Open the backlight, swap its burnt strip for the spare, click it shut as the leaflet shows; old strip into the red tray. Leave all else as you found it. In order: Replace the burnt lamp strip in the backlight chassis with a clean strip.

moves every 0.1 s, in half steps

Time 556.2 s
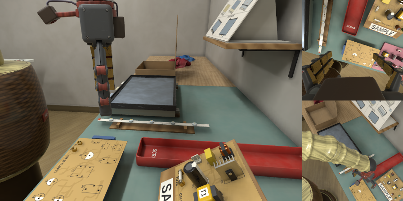C523 R474538338500600500523500403132e408393368

R498496501
R498496501 B499505500
B496516500
B493528500
B492534500
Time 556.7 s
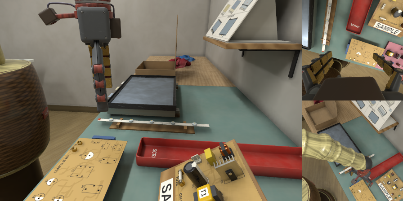C523 R470538345500600500523500403132e405393374

B493530500
B496518500
hold
hold
hold
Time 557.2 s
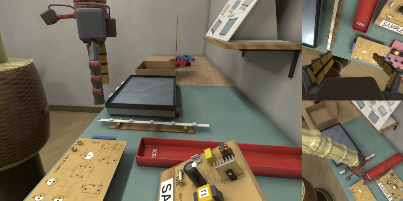C523 R468539351500600500523500403132e402393381

hold
hold
hold
hold
hold
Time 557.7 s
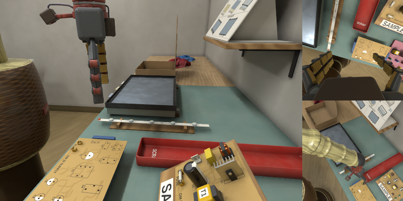C523 R467538352500600500523500403132e401393382

hold
R496496505500498500460
R495494524500492500460
R495492546500486500460
R492490576500476500500
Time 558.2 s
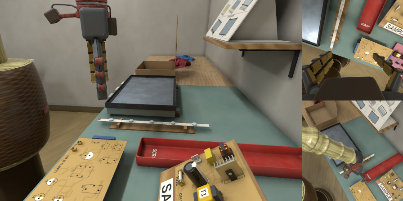C523 R467537358500600500531500405131e400392384

R492488599500468500500
R492488609500464500460
R492488609502464499460
R490488607503464500460
R489488608503464500460
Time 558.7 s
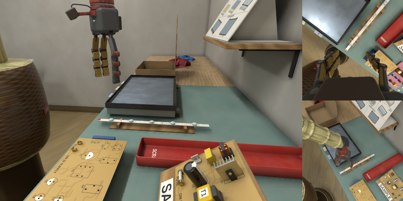C523 R465535387500600499560499420089e396388397

R490488610503464500460
R492488609503464500460
R493486608503464500460
R490488607503464500460
R490488607503464500460
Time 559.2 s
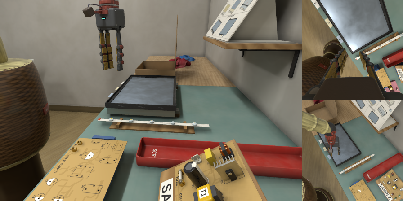C523 R464532417500600499583499444044e393387408

R490488607503462500466
R493488608503462500500
R493490608503464500500
R492490606503464500500
R491488602503464500500
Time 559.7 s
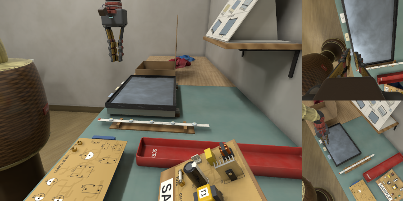C523 R462530446500600499597499476014e392387419

R495488584503472500500
R496492558503480500500
R498494527
R499496506
R499496496503500500500
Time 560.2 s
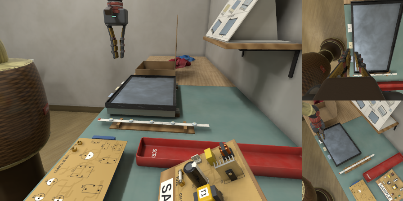C523 R462529457500600500599499488014e392388425

hold
R499498498
hold
hold
R498494497
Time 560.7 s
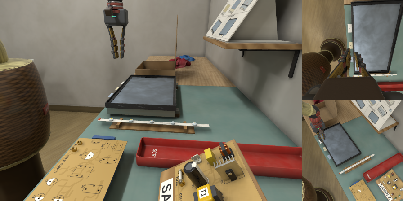C523 R462529457500600500599500488014e392388425

hold
hold
hold
hold
R498506497e508510504
R498520497e510526503
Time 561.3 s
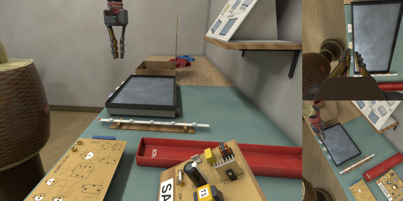C523 R462530457500600500599500488014e392388424

R498538497e512540506
R499542498e512544506
R500538497e511542504
R498532497e507540502
R498532497e507538502
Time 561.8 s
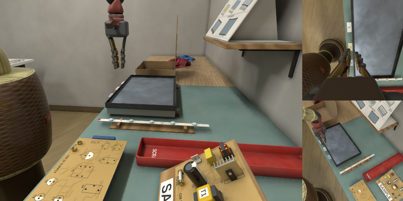C523 R462541457500600500599500488014e393398425

R498528497e507536502
R499528498e507536502
R499530498e507538502
R498530497e507538502
R498522497e503534500
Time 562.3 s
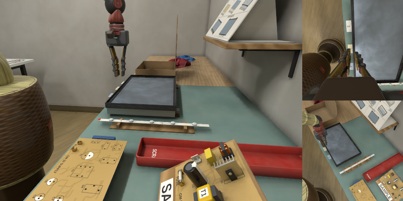C523 R462550457500600500599500488014e393407425

Re500522500
hold
hold
hold
hold
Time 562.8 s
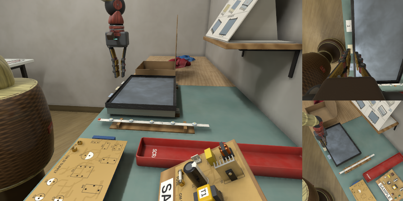C523 R462551457500600500599500488014e392409424

R500514497
R500532497
R499542496
R500542497500500500500
R498532497
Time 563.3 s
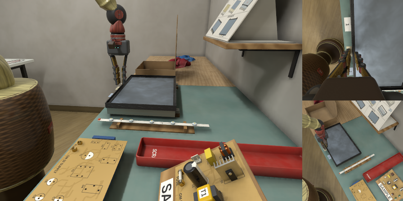C523 R462560456500600500599500488014e398413427

R498522497
R499514498
R499512498
R499506498
hold
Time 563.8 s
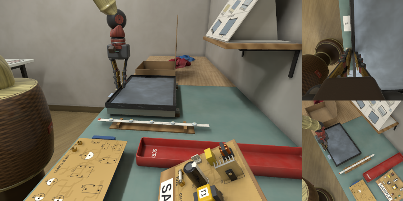C523 R462564456500600500599500488014e400415428

hold
R498502497501500502486
hold
hold
hold
hold
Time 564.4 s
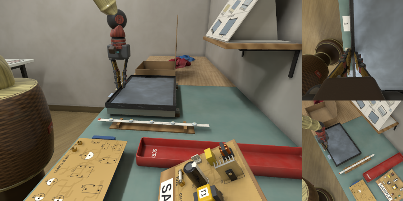C523 R462564456500600500599500488011e400415428

hold
hold
hold
hold
hold
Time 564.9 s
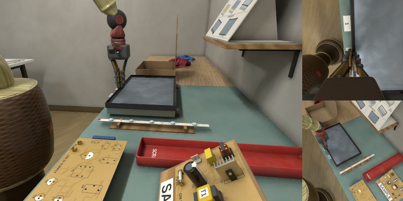C523 R462564456500600500599500488002e400415428

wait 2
R499498498
R500494497
R500488497
R503480498
R505470496499500498500
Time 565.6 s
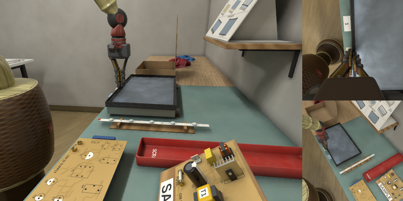C523 R462562456499600500599501488002e400415427

R506466498
R509464498
R506464498
R503474498
hold
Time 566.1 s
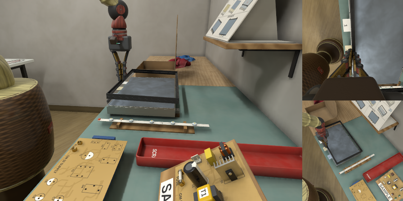C523 R464555456500600500599500488002e396412426

hold
hold
R519494496
R544492492
R574492489
R596492488
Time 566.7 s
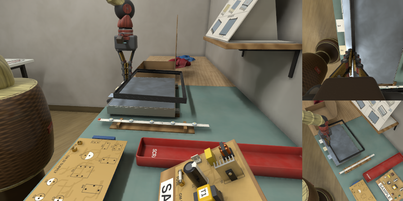C523 R473554455499600500599501488002e402414426

R605494486
R606496485500498497500
R605496486
R606496488
R606496488499498496500
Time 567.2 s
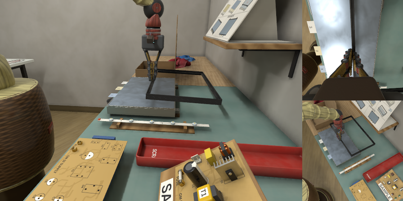C523 R502554452498600500599502489002e420425426

R608498487
R606498485
R605498486500498497500
R600500487
R592508489
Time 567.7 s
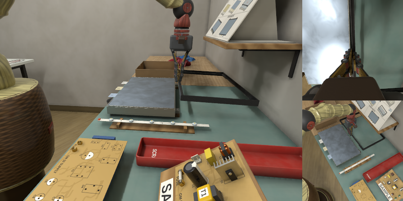C523 R531554448498600500600501491002e438442426

R566522491
R538538494
R515550496
R502558499
R497552500
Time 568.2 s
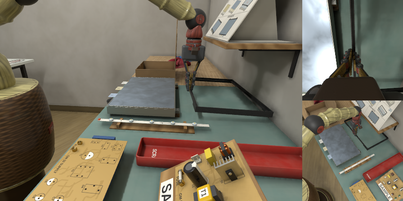C523 R541566447499600500600501491002e446456426

R497540500
R499524498
R496518498
R496510498
hold
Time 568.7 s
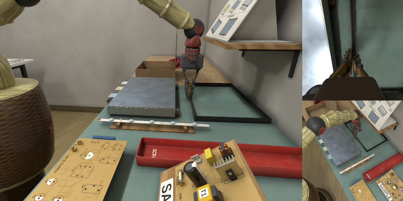C523 R542573447500600500600500491002e448459427

hold
R498502497
R498502497500500500510
R498500497500500500508
hold
hold
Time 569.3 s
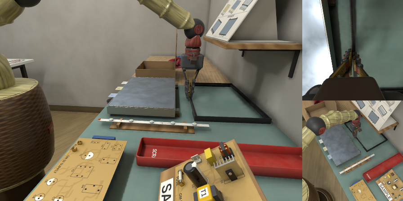C523 R542573447500600500600500491005e448459427

hold
hold
R496498498
R494476499
R493450498
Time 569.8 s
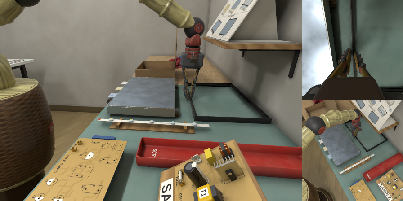C523 R541571447500600500600500491014e447458427

R488426501
R478422504
R458444511499500488500
R439468516498500477500
R420480523496500468500
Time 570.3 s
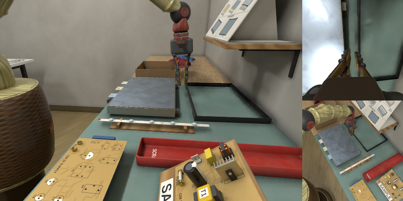C523 R531557450512599499599488491014e435440427

R409484528496502465500
R403490530496502465500
R406492528495502466500
R410492527496500468500
R416494525498500471500e430476513
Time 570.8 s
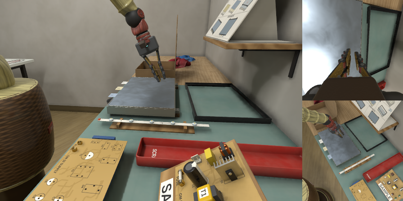C523 R507555459543590495589456491014e409422430

R420494523498502474500
R422494523498502474500
R422496523497502472500e430512507
R420500523497502470500
R418508527497502462500
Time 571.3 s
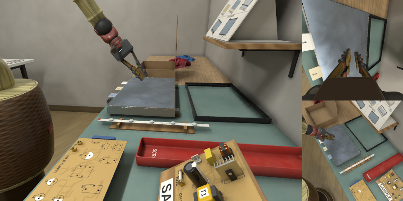C523 R485555466566575491574433491014e387423431

R414510532494500452500
R409516538492500443500
R407520542494500439500e471578574
R406522545494498439500
R406524545493498438500
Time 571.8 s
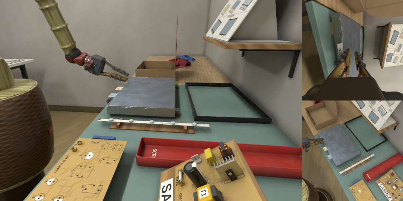C523 R461560478594531488531405497014e374442444

R420524533495500444500
R446530518496500458500
R476534505497500472500e508586577
R496538498497500482500e522566573
R503530498498500491500e520546550
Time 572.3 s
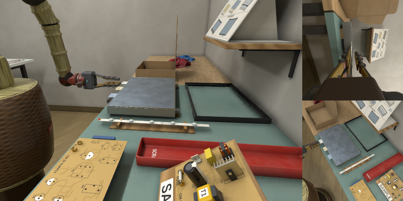C523 R451570483599501488501400500014e372467466

R501514494499500496500
hold
hold
hold
R516496498
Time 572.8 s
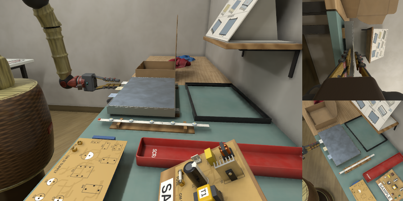C523 R451571483599500488500400500014e373469468

R529494496
R532494493
R528494494
R522494496
R516496498
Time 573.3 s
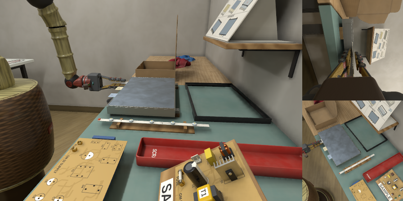C523 R459570482599500488500400500014e379469466

R509496498
hold
hold
R498498497500500500486
hold
hold
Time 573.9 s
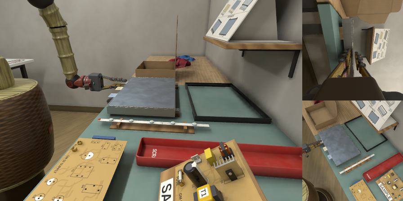C523 R460570482599500488500400501014e380469466

hold
hold
hold
hold
hold
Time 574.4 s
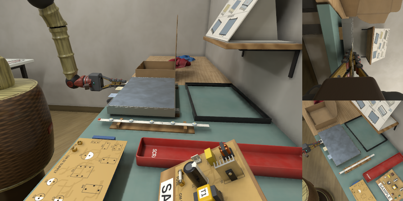C523 R460570482599500488500400500000e380469466

hold
hold
R499496498499500498500
R499492498498500497500
R499486498498500497500
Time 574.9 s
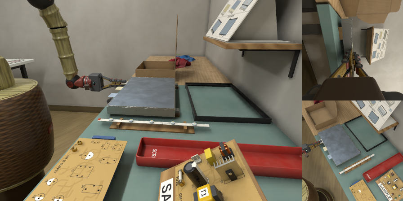C523 R460570482599499487499400500000e380470466

R499480498496500495500
R499474498
R499470498
R499460498497500492500
R500454497
